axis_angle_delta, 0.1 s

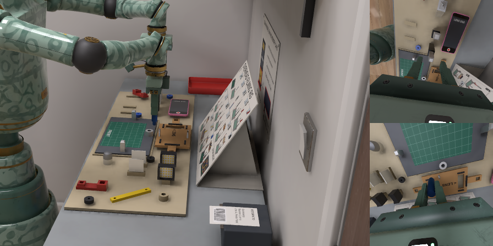R 515 -28 133, 0 -1 -100, 0 100 -1, 18. L 494 219 197, 0 0 -100, 100 0 0, 44. Base. Camera 656 -1549 741, -3 92 -39, 100 5 4

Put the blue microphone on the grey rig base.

right position: -0.7 3.8 -1.8; rotation: 0.66 -0.75 0.05 0.4; gripper: 0.1
left position: 0.0 0.0 0.0
base: 0.0 0.0 0.0
